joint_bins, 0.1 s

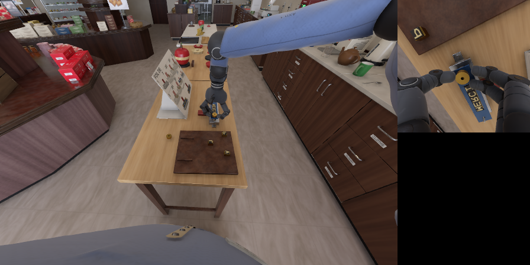R joints 111 10 -110 99 -71 18 102, 716 102 872, 0 0 -100, 23 97 -1, 28, tips 0 -28 158, 15 23 160, -15 23 159. Torso joints 554. Camera 133 20 1368, 65 19 -74, 28 -96 0

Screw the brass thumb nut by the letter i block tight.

131 127 124 128 133 130 91 47 128 128 128 128 128 128 128 128 128 128
